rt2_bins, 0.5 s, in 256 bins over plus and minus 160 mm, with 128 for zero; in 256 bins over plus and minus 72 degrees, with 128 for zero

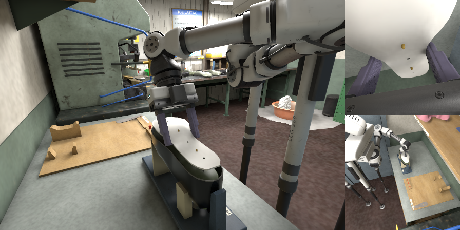R 497 276 176, -19 43 -88, -92 -39 1, 64. Base. Camera 527 656 366, -3 -94 -34, -100 4 -3

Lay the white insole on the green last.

0 128 128 122 128 128 128 130 128 128 128
